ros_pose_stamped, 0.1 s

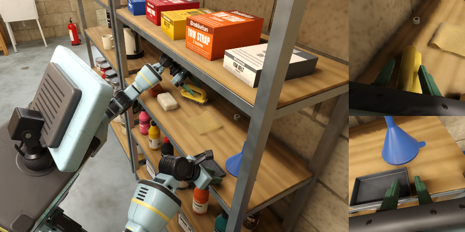R 598 248 25, 55 56 -62, 71 -71 -1, 32. L 413 747 73, 79 -12 -60, -37 -87 -33, 50. Camera 628 -354 703, -23 78 -58, 96 29 0
right_pose: {position: {x: 0.5981, y: 0.2485, z: 0.0253}, orientation: {x: -0.831, y: -0.343, z: -0.402, w: 0.170}}
right_gripper: {position: 0.0321}
left_pose: {position: {x: 0.4132, y: 0.7474, z: 0.0734}, orientation: {x: -0.858, y: 0.250, z: -0.445, w: 0.061}}
left_gripper: {position: 0.0498}

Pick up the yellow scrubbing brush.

right_pose: {position: {x: 0.6007, y: 0.2503, z: 0.0193}, orientation: {x: -0.832, y: -0.343, z: -0.402, w: 0.169}}
left_pose: {position: {x: 0.4195, y: 0.7472, z: 0.0684}, orientation: {x: -0.858, y: 0.250, z: -0.445, w: 0.062}}
